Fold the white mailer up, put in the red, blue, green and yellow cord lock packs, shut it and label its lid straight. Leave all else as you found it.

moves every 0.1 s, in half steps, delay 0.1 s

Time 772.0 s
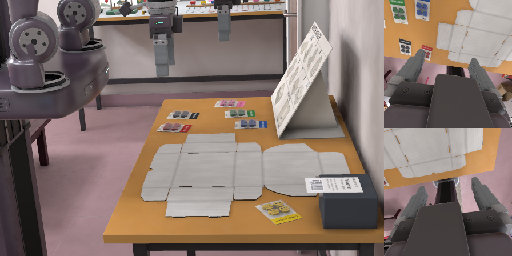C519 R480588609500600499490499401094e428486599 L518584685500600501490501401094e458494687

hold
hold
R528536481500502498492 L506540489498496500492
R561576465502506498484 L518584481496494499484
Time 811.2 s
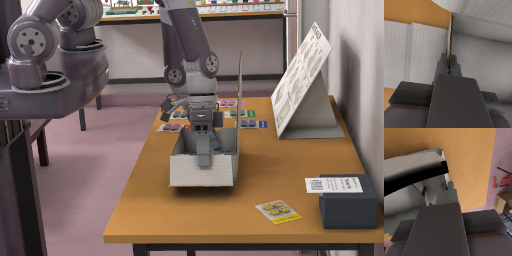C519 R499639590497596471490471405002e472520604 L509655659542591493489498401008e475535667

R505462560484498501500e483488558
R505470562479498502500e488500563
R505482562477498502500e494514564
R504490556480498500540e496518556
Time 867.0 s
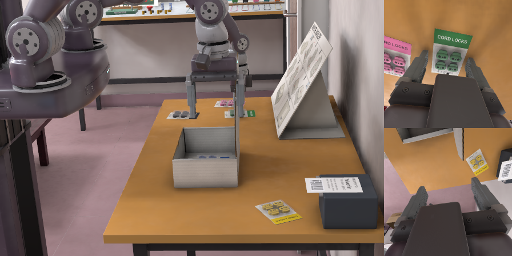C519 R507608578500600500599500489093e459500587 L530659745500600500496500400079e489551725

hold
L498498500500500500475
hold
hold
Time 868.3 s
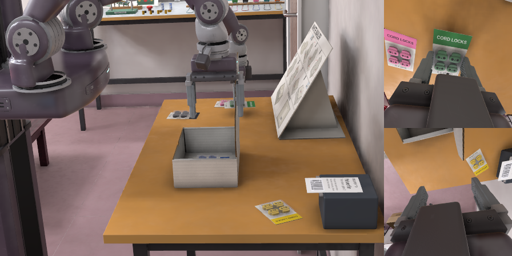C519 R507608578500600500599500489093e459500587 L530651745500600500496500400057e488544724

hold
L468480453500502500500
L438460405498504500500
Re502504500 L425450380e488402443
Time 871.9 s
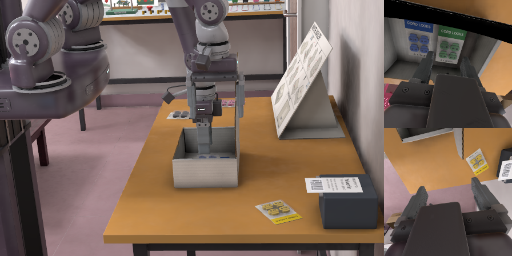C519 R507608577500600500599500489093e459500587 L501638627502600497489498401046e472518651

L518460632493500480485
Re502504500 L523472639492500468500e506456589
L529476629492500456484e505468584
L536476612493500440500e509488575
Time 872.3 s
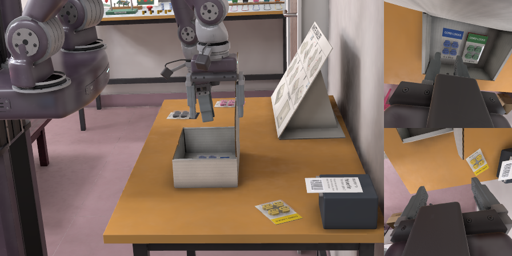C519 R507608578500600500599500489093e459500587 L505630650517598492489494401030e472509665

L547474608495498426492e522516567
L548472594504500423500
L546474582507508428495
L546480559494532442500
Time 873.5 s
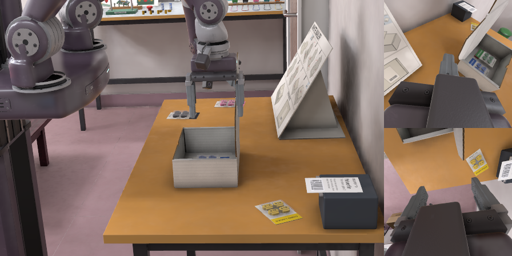C519 R507608578500600500599500489093e459500587 L529620683538537415409499458000e485535722

L513500476496566497500
L508500481498546500500
L502498488498528500500
L499496494498512498500
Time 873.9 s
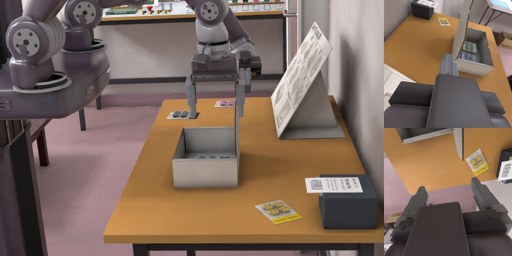C519 R507608578500600500599500489093e459500587 L533621678493535407400499507000e493552717

L498498498
hold
L498498500500500500500
hold
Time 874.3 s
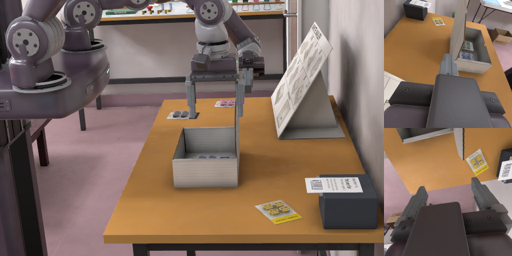C519 R507608578500600500599500489093e459500587 L533621678490534407401500511000e493553717

R503504494500504500496
R529534477500528500500
R559568458500556500493
R574590451500572500500
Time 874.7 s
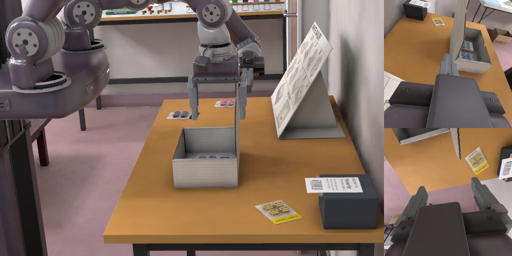C519 R511613575499600500597500475093e466507584 L533621678490534407401500511000e493553717

R579596456498576498500
R577598469499576496497
R572596483499574496500
R565590492499566496500
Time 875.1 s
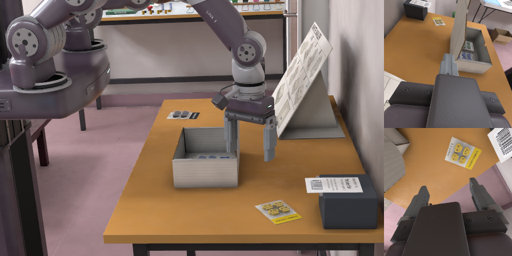C519 R528634567499600500570501428086e481530579 L533621678490534407401500511000e493553717

R557580498498556498500 L498498500
R540556501500540498500
R522532500501524496500
R510512500499512496500
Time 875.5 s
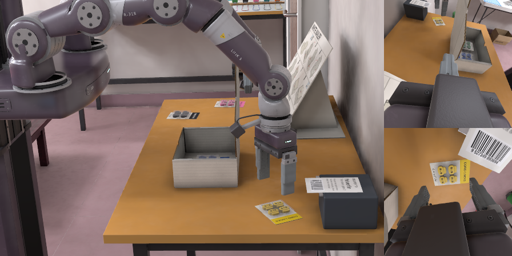C519 R538648566499600500540501408086e486547578 L533621678490534407401500511000e493553717

hold
R498498500500500498500
R498498500
hold
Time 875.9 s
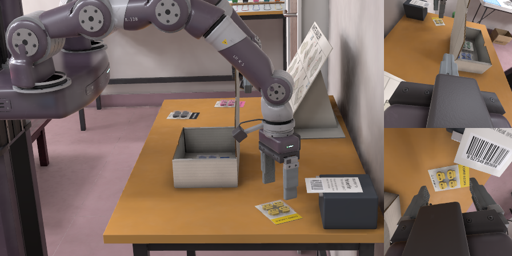C519 R539649566500600500537500407086e486547579 L533621678490534407401500511000e493553717

hold
hold
R494522499
R490546498
R492552497
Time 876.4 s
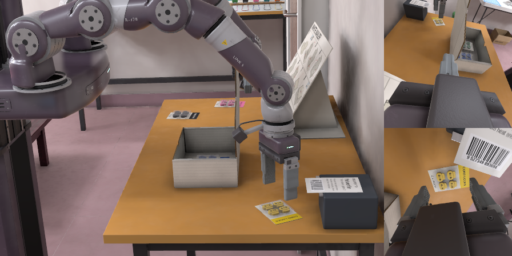C519 R538653567500600500537500407086e487551578 L533621678490534407401500511000e493553717

R496540497500500500494
R498526500
R498514500
R498504500
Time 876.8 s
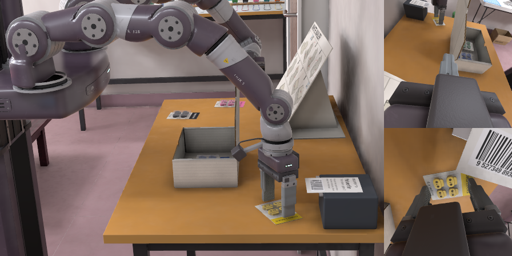C519 R538660566500600500537500407080e487556578 L533621678490534407401500511000e493553717

hold
hold
R498498500500500500474
hold
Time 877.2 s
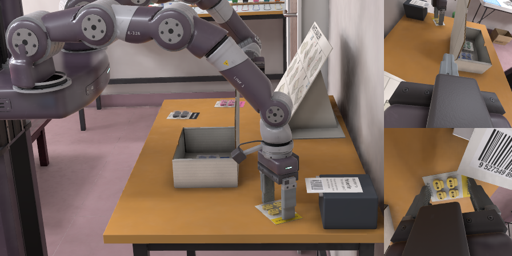C519 R538661566500600500537500407079e487557578 L533621678490534407401500511000e493553717

hold
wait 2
R496492499
R496480499
R498462500
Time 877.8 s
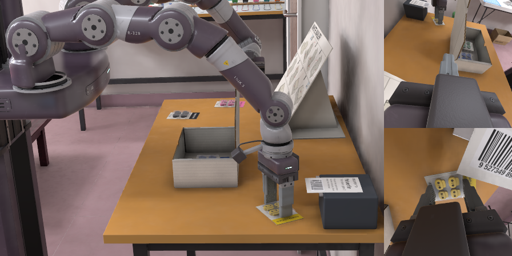C519 R538660566500600500537500407058e487555578 L533621678490534407401500511000e493553717

R498450502
R498462502
hold
hold
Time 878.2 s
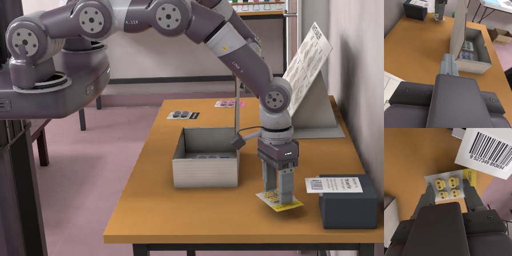C519 R538653566500600500537500407058e486549578 L533621678490534407401500511000e493553717

hold
R465456490500468500500
R428418483500434500500
R394418491500420500500
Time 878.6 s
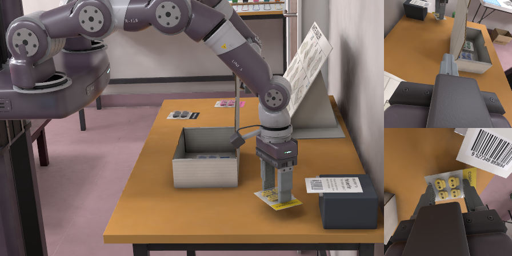C519 R536650566500600500545500411058e485545578 L533621678490534407401500511000e493553717

R371444503500420502500
R362466519500420502500
R369478539499424504500
R395486570499434504500
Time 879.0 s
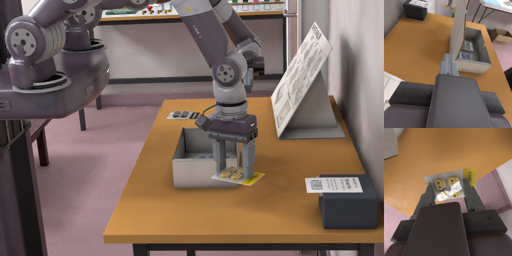C519 R511637566501600500587499450058e474521577 L533621678490534407401500511000e493553717

R430490603500448502500
R464496630500466502500
R489498646502482500500
R506498654502492500500
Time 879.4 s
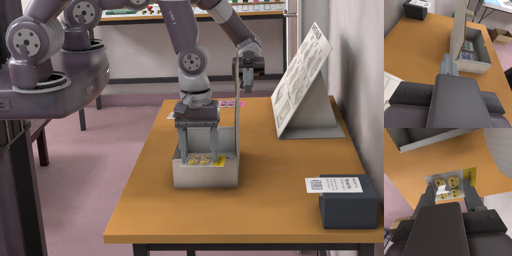C519 R496635586500600499599499486058e469513590 L533621678490534407401500511000e493553716

R512498657
R512498655
R512504653
R512522634
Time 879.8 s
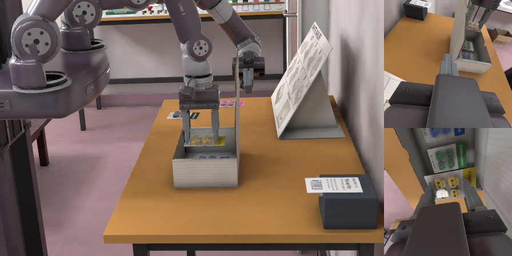C519 R499635619500600498599500490058e468514612 L533621678490534407401500511000e493553716

R508546609
R505574570
R502590535
R500576512
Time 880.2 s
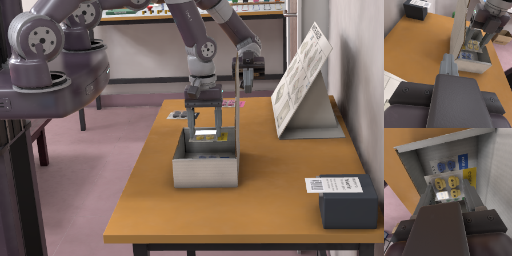C519 R501644641500600498599500490058e470526627 L533621678490534407401500511000e493553716

R500550502
R498530500
R498516500
R498508500
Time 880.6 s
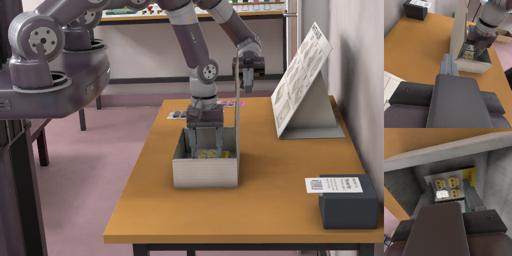C519 R501657643500600499599500490058e474536630 L533621678490534407401500511000e493553716

R498504500502500500510
hold
R498490498
R498436491
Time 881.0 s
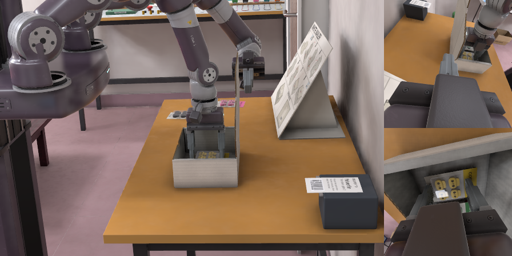C519 R501658643500600500599500490068e474537629 L533621678490534407401500511000e493553716

R496382479
R491376448
R488400412498500500503
R485428373
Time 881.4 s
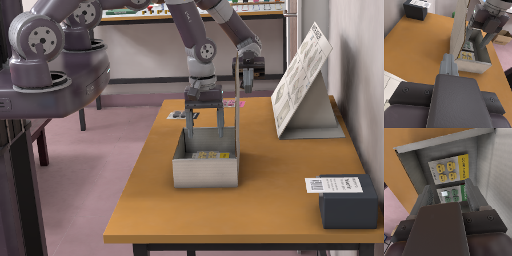C519 R501639638501600500599499490068e469521623 L533621678490534407401500511000e493553716

R484446346
R483454338
R483456340498500502507
R490452348
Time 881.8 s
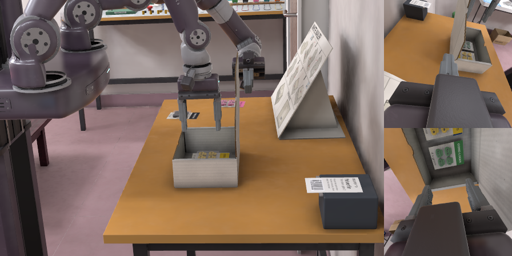C519 R498627609501600501600499490071e464507604 L533621678490534407401500511000e493553716

R501448362498500502510
R525442397
R547438435498500502506
R550448471
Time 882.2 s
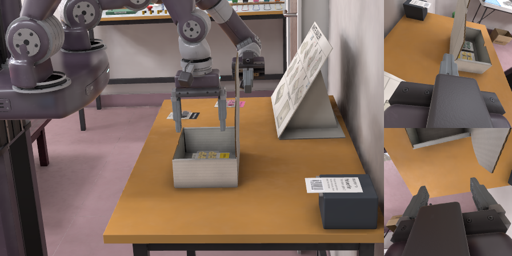C519 R500614580501600501600500490094e458501587 L533621678490534407401500511000e493553717

R538464493
R520482500
hold
R498498498
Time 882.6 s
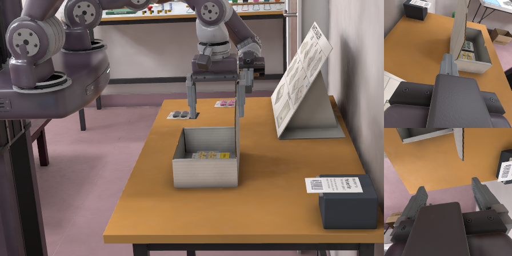C519 R508608578500600500600500490094e459501587 L533621678490534407401500511000e493553717

hold
R503498505500500500461
R528498538
R551498575500500500460
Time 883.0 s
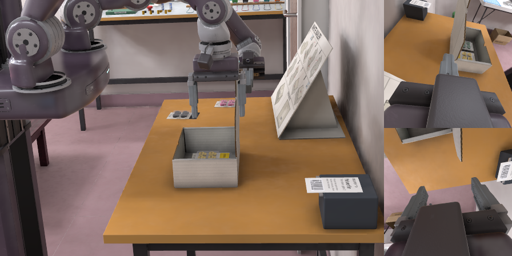C519 R510608581500600500600500490061e460502588 L533621678490534407401500511000e493553717

R550498605500500500484
R534498622500500498491
R519498630
R510498630502500498500
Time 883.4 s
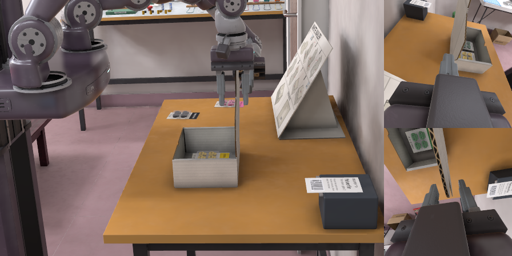C519 R518608602500600499600500490043e464505597 L533621678490534407401500511000e493553716

R508498623
R508498609
R505498580
R501500547502500500485
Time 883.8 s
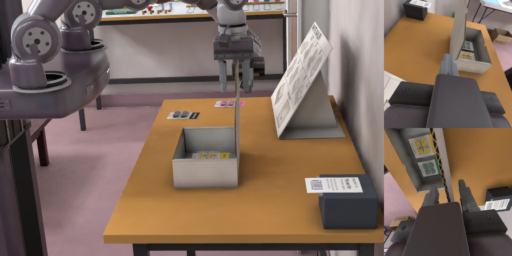C519 R521608626500600499599500490043e466509610 L533621678490534407401500511000e493553716

R498504520
R497508506502500498468
R498506500
R498504498
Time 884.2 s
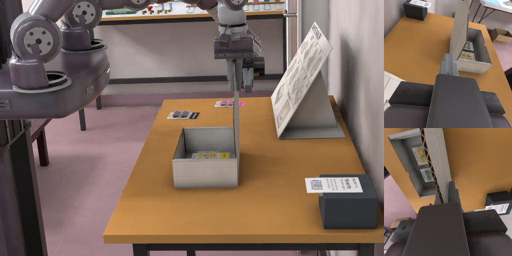C519 R521609631501600499599499490006e467510614 L533621678490534407401500511000e493553716

hold
hold
hold
L490500466
R496504497500500500500 L483502436500500500518
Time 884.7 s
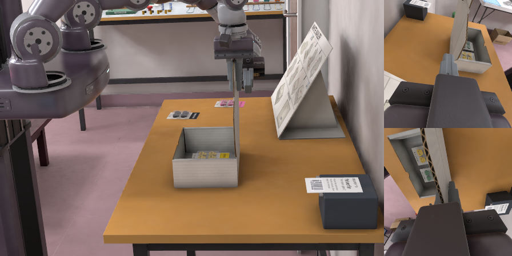C519 R521609631501600499599499490006e467510614 L532621676490534407401500511000e493552715

L481502448
L480500478500500500536
L475498491
L472498489500500500513
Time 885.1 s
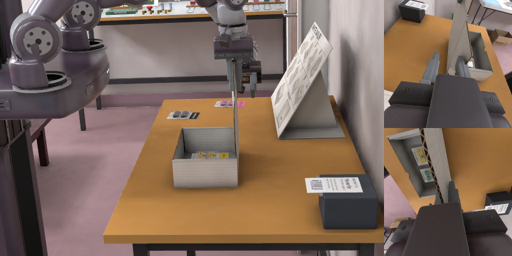C519 R521609631501600499600499491006e467510614 L528621669490534406401500511036e494548712

L470498474
L468498462500500500510
L472496454
L474498453500500500496
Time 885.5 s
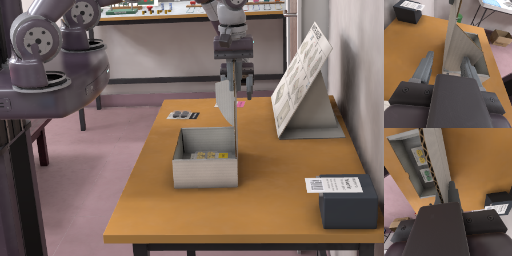C519 R521609631501600499600499491006e467510614 L523621663491534406401500510058e493545710

L480498452
L489498451500500500490
L495498452
L500498455502502500482
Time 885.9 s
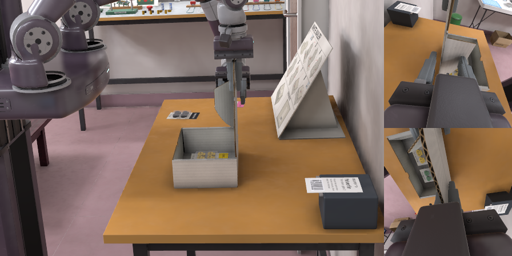C519 R521609631501600499600499491006e467510614 L520621652490534406401501511047e494542702

L508498469502504500500
L512498480500506500489
L514498490500508500500
L513498496500508500482
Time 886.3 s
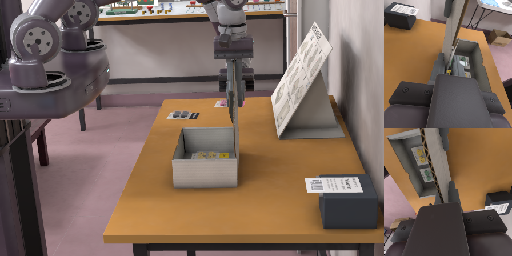C519 R521609630501600499599499490006e467510614 L522621648487534407401500514018e495543699

L509498498500506500500
hold
hold
R494504499500498502536
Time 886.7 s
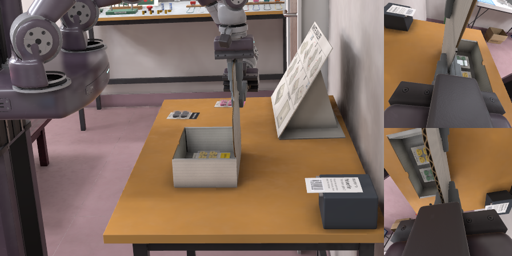C519 R522609630501600499599499489006e467510614 L523621648482535408402500519008e496545698

hold
hold
L498498500500498500500
R496496491
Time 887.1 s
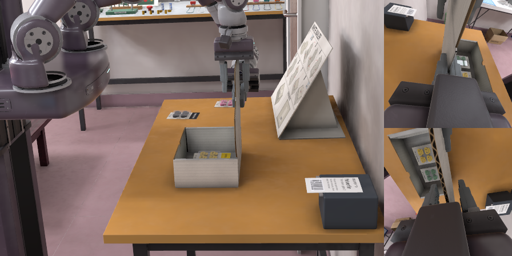C519 R521610630500600499599500489042e467511614 L524621647483534408402500518008e496545698

R493490450
R489482406
R487484382
R486490375
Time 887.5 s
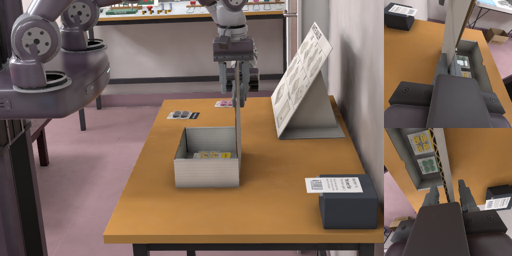C519 R520607618500600499599499490042e466508609 L524621648484534408402500517008e496545698

R486496377500510500500
R483498381498524502496
R482502389498542500500
R483506403498560498490
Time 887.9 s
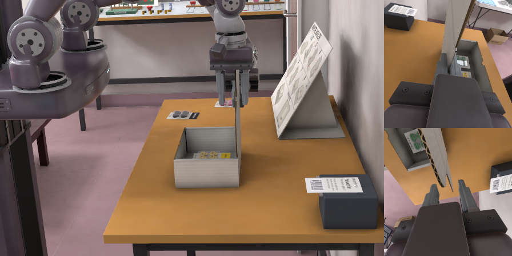C519 R517607592500600500598500478038e463504596 L524621648484534408402500518008e496545698

R484510422498572487500
R485516438500578478492
R487520459501576464500
R491522474503572452491
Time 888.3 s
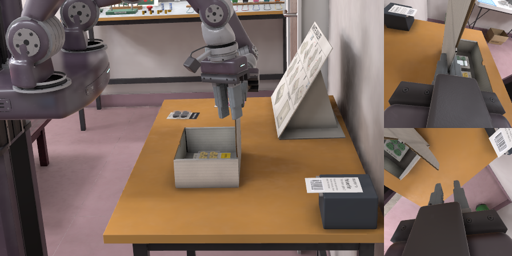C519 R514610577512599498573490432024e460503587 L524621647483534408402500518008e496545698

R490520486509568443500
R492518488513566439493
R491518484518564438500
R491518484524558437493
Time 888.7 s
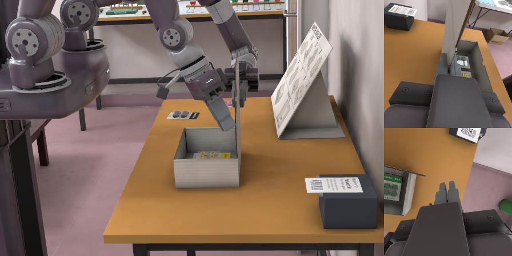C519 R513615574553584489517477404007e454503586 L524621648484534408402500517008e496545698

R494518487525540444500
R500516490523516451500
R509514496523478462500
R516510503524446468500
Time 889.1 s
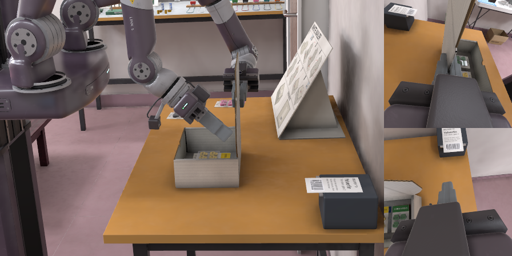C519 R514619572577563495500493400000e458514578 L524621648484534408402500517008e496545698

R517510505522426469500
R515510505520416471500
R511508508515414476500
R510508512512416480500
